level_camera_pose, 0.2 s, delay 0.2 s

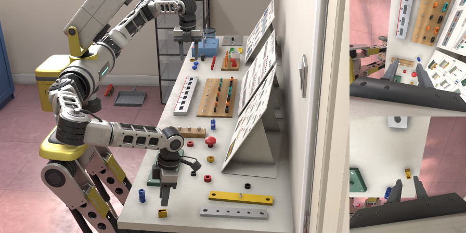R -83 920 1274, -17 99 -2, 12 0 -99, 31. L 22 698 1926, 0 100 0, 99 0 -17, 47. Base. Camera 986, -2 45 89, 100 5 0
R479730569483599498512500401031 L505675732500600500599500483047 B500500500

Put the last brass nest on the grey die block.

R479736568483599499507500400031
